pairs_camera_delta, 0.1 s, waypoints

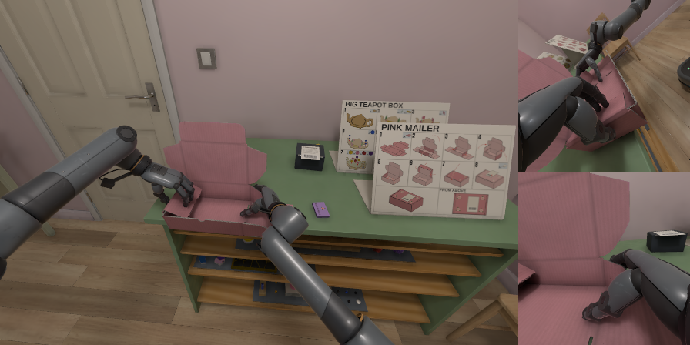R -30 103 724, -65 33 68, 27 -74 61, 75, tips 24 1 125, 28 93 125, 6 92 125, -16 88 121. L -255 91 667, 11 77 63, -99 8 8, 41, tips 15 -17 124, 26 -74 125, 6 -77 125, -15 -72 121. Base. Camera 1321, 0 -82 -57

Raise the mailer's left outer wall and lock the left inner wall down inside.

R: position x=+0 y=+8 z=+10 rotation rx=+0.3 ry=+1.2 rz=-0.5 grip=-1 thumb thumb_x=-7 thumb_y=+0 thumb_z=-1 index index_x=+0 index_y=-2 index_z=+0 middle middle_x=+0 middle_y=+1 middle_z=+0 ring ring_x=+0 ring_y=+1 ring_z=+0 | L: position x=-6 y=+7 z=-9 rotation rx=+4.5 ry=-6.3 rz=-5.0 grip=+2 thumb thumb_x=+0 thumb_y=+1 thumb_z=+0 index index_x=+0 index_y=-1 index_z=+0 middle middle_x=+0 middle_y=+0 middle_z=+0 ring ring_x=+0 ring_y=-2 ring_z=+0 | base forward=+0 left=+0 turn_left=+0.0
